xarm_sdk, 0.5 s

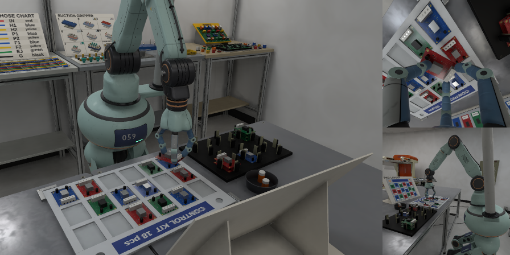R 433 -38 77, 0 0 -100, 92 39 1, 49, tips 0 -41 146, 24 14 146, -25 14 146. Base. Camera 1119 -484 528, -74 54 -40, 57 82 5
arm.set_servo_cartesian([432.8, -38.3, 76.9, 179.7, -0.1, 113.2])
arm.set_gripper_position(293)
arm.move_thumb(0.0, -40.9, 146.4)
arm.move_index(24.1, 13.7, 146.2)
arm.move_middle(-24.9, 14.5, 146.5)
base.move(0.0, 0.0, 0.0)

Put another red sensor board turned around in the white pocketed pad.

arm.set_servo_cartesian([453.3, -69.1, 35.5, 179.4, -0.1, 93.3])
arm.set_gripper_position(207)
arm.move_thumb(0.0, -38.6, 145.9)
arm.move_index(21.4, 12.6, 145.3)
arm.move_middle(-21.8, 12.6, 145.4)
base.move(0.0, 0.1, 0.0)
